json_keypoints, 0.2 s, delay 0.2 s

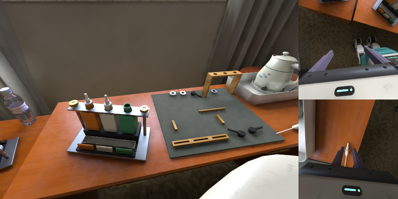R 84 -789 68, -1 -1 -100, -95 30 0, 36. L 280 301 366, 0 0 -100, 0 -100 0, 128. Base. Head -34 37. Camera 142 -49 432, 66 -44 -61, -56 -83 0
{"right": {"points": [85.1, -787.6, 187.5, 110.7, -797.5, 67.4, 57.7, -780.8, 67.6]}, "left": {"points": [280.2, 301.3, 486.4, 280.6, 227.0, 366.6, 280.3, 375.0, 366.2]}, "base": [0.0, 0.0, 0.000], "head": [-0.593, 0.652]}

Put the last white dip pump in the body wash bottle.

{"right": {"points": [85.9, -787.5, 184.1, 111.5, -798.0, 64.0, 58.5, -781.2, 64.1]}, "left": {"points": [280.3, 301.3, 486.4, 280.6, 227.0, 366.5, 280.3, 375.0, 366.2]}, "head": [-0.592, 0.652]}
